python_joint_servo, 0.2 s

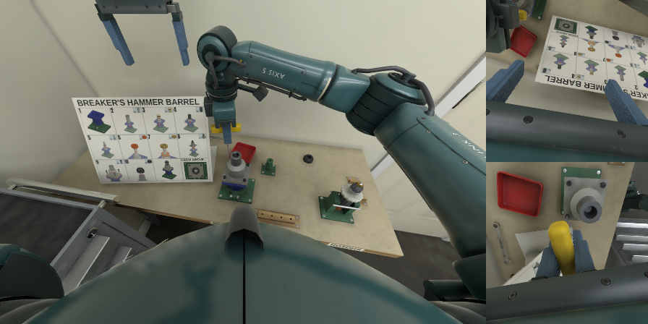R joints 88 4 -79 80 -94 101 159, 459 45 225, 1 -1 -100, -99 -11 -1, 17. L joints 131 30 -113 76 -56 98 -139, 499 185 407, 0 0 -100, 0 100 0, 110. Torso joints 390. Base. Head 0 50. Camera 107 0 533, 64 0 -77, 0 -100 0
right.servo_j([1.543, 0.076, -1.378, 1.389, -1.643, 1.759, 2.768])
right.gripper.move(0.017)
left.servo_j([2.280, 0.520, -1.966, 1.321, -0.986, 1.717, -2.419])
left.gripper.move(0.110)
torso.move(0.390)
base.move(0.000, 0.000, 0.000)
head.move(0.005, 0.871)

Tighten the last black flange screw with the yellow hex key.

right.servo_j([1.555, 0.075, -1.377, 1.380, -1.628, 1.762, 2.478])
right.gripper.move(0.000)
left.servo_j([2.280, 0.519, -1.966, 1.320, -0.986, 1.717, -2.420])
head.move(0.004, 0.869)
